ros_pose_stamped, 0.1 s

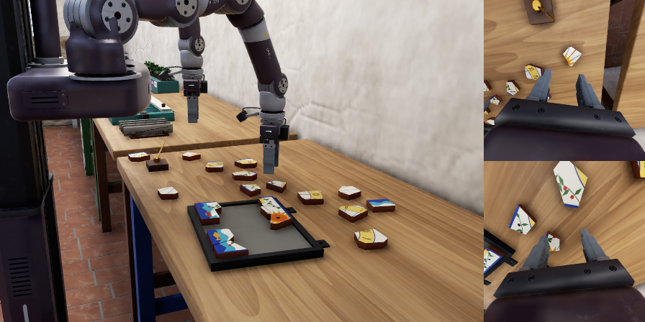R 476 55 54, 0 -1 -100, 47 88 -1, 62. L 305 328 143, 0 -1 -100, 22 97 -1, 49. Base. Camera 84 -1089 431, 25 92 -29, 97 -26 1
right_pose: {position: {x: 0.4756, y: 0.0552, z: 0.0540}, orientation: {x: 0.244, y: 0.970, z: -0.006, w: 0.002}}
right_gripper: {position: 0.0619}
left_pose: {position: {x: 0.3053, y: 0.3281, z: 0.1434}, orientation: {x: 0.113, y: 0.994, z: -0.005, w: 0.001}}
left_gripper: {position: 0.0491}
base: {forward: 0.0000, left: 0.0000, turn_left: 0.000}

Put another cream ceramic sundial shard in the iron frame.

right_pose: {position: {x: 0.4388, y: 0.0994, z: 0.0460}, orientation: {x: 0.197, y: 0.980, z: -0.002, w: 0.002}}
left_pose: {position: {x: 0.2997, y: 0.3347, z: 0.1443}, orientation: {x: 0.113, y: 0.994, z: -0.001, w: -0.002}}
base: {forward: 0.0001, left: 0.0002, turn_left: 0.000}
